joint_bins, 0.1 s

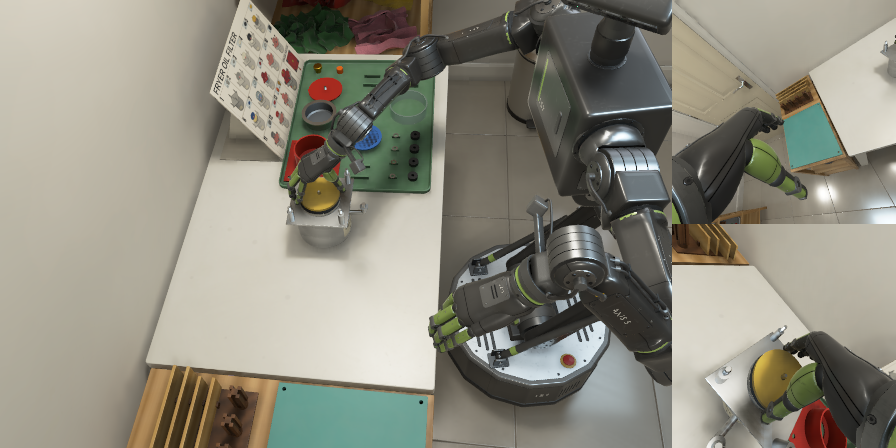R joints 60 20 -65 82 33 -70 48, 602 -47 898, 2 2 -100, 99 16 3, 96, tips 15 -13 123, 21 101 126, 4 105 126, -13 106 122, -28 103 103. L joints 7 84 43 107 89 -103 13, 348 478 1217, 0 0 -100, -100 0 0, 96, tips 15 12 123, 21 -106 124, 4 -106 125, -13 -107 122, -28 -104 102. Torso joints 448. Base. Camera 501 878 2087, 4 -57 -82, -99 6 -9

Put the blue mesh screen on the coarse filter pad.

128 128 128 128 128 128 128 255 128 128 128 128 128 128 128 128 128 128 128 128 128 128 128 128 128 128 128 128 128 128 255 128 128 128 128 128 128 128 128 128 128 128 128 128 128 128 128 128 128 128
